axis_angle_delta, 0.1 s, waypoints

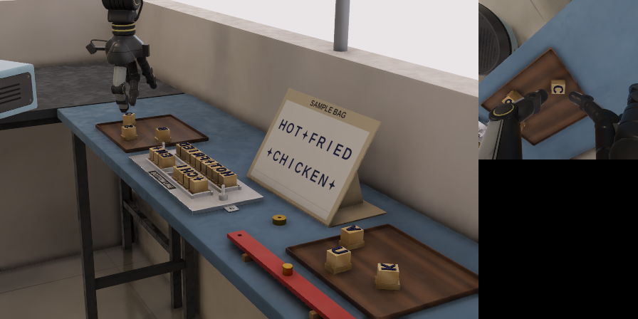R 720 123 75, 3 1 -100, 95 32 3, 38, tips 0 -32 176, 30 124 157, 0 29 178, -30 125 157. Camera -700 -1039 535, 82 47 -33, 50 -87 0

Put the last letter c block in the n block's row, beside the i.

position: 0.0 0.0 -0.7; rotation: 0.63 -0.65 -0.41 0.6; gripper: 3.7; thumb: 0.0 0.0 0.0; index: 0.0 0.0 0.1; middle: 0.0 0.0 0.0; ring: 0.0 0.0 0.0
